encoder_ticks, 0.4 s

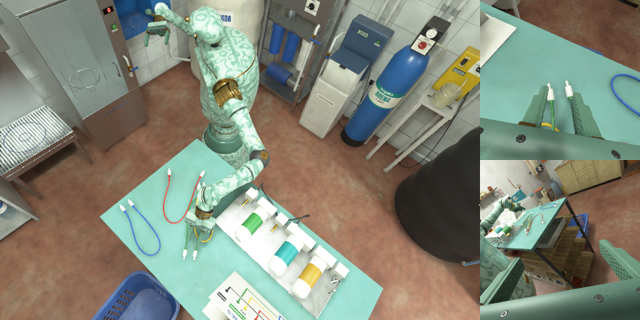R joints -7 50 46 132 -83 95 -50, 331 -286 242, 33 89 -31, 86 -41 -29, 110. L joints -35 65 55 89 -151 72 10, 357 775 98, 44 54 -72, 74 -67 -5, 34. Torso joints 309. Base. Camera 355 1061 1186, -23 -47 -85, -95 29 9
1965,2618,2569,3546,1106,3133,1475,110,1655,2789,2679,3066,326,2872,2157,34,309,0,0,2048

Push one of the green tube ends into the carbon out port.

1965,2617,2570,3546,1107,3133,1475,110,1720,2741,2580,3081,298,2757,2239,34,309,0,0,2048
